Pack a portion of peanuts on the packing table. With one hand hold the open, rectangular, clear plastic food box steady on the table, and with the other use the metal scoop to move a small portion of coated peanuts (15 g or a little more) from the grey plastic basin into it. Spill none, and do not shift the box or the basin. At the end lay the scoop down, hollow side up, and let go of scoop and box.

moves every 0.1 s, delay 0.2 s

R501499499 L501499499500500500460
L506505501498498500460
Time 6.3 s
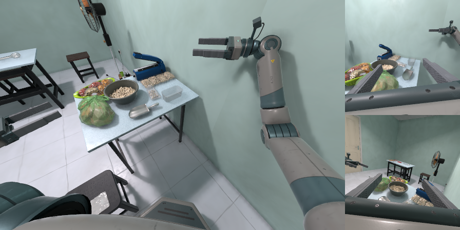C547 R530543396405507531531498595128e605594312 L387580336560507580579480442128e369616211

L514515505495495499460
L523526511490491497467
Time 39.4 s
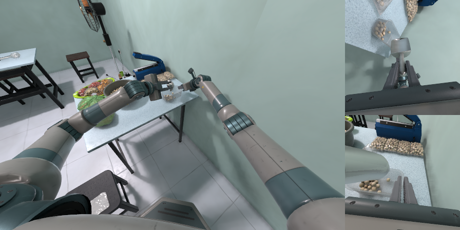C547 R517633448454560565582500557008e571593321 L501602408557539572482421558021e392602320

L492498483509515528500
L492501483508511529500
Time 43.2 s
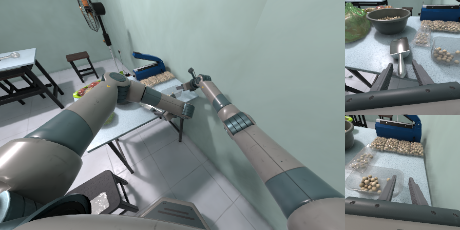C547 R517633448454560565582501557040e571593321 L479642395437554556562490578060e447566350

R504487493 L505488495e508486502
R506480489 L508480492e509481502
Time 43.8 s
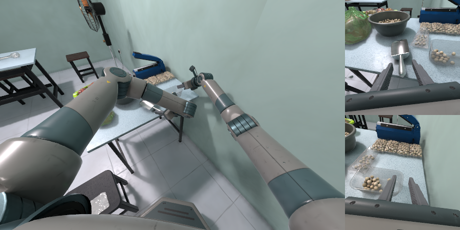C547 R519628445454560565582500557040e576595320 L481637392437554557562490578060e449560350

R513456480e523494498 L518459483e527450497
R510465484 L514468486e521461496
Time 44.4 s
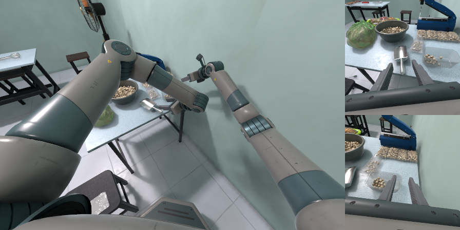C547 R525609437454560566582500557040e588594318 L490619385438554557562490578060e459539350

hold
hold
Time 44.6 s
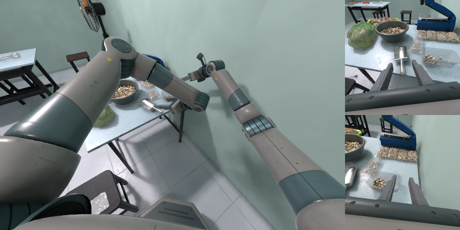C547 R525608437454560565582500557040e588593318 L490618385437554557562490578060e459538350

hold
hold
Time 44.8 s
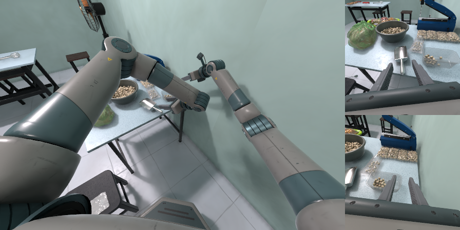C547 R525607436454560565582500557040e588593318 L490618385437554556562490578060e460538350

hold
hold
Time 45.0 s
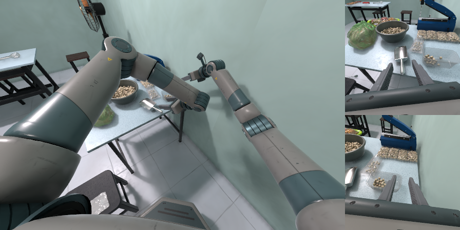C547 R525607436454560565582500557040e588593318 L490618385437554556562490578060e460538350

hold
hold
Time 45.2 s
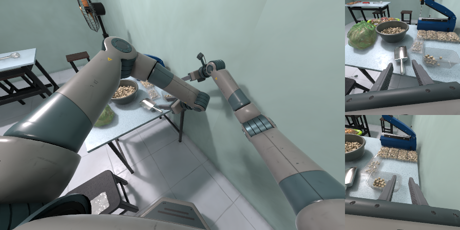C547 R525608436454560565582501557040e588593318 L490618385437554556562490578060e460538350

hold
hold
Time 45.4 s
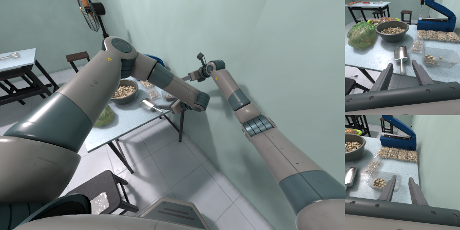C547 R525608436454560565582501557040e588593318 L490618385437554556562490578060e460538350

hold
hold
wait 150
done
